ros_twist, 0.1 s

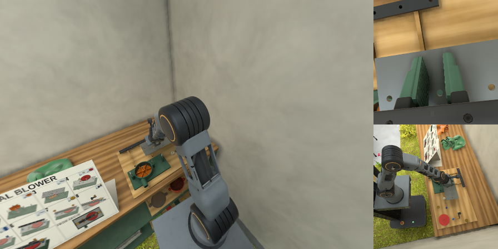R 557 55 143, 60 5 -80, 10 -99 1, 21. Base. Camera 13 125 737, 64 -37 -68, -50 -87 0

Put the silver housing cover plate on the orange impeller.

twist: {linear: {x: -0.094, y: 0.017, z: 0.052}, angular: {x: -0.19, y: -0.19, z: -0.06}}
gripper: {position: 0.000}
cmd_vel: {linear: {x: 0.000, y: 0.000}, angular: {z: 0.00}}
